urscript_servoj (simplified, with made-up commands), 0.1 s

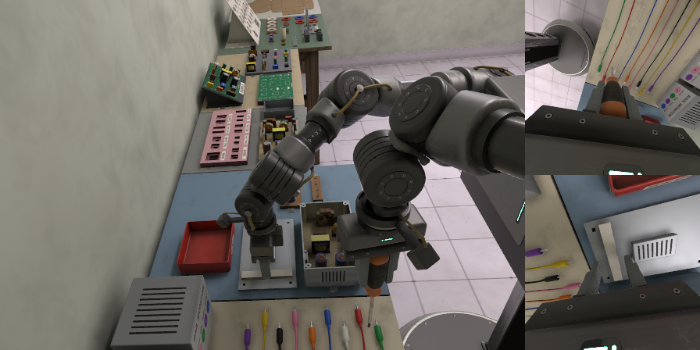R joints 105 -15 -128 52 -64 37 -21, 615 15 51, 0 0 -100, 2 -100 0, 42. L joints 147 30 -121 121 -66 42 97, 420 224 271, 0 0 -100, 98 18 0, 29. Torso joints 626. Camera 528 615 782, 9 -79 -61, -99 -4 -10
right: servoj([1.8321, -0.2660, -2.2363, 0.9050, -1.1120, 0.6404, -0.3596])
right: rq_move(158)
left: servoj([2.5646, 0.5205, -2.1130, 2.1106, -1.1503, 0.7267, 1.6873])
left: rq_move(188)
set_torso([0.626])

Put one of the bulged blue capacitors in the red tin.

right: servoj([1.8948, -0.2266, -2.1746, 1.0023, -1.1480, 0.6228, -0.3293])
left: servoj([2.5661, 0.5203, -2.1116, 2.1121, -1.1503, 0.7276, 1.6894])
left: rq_move(254)
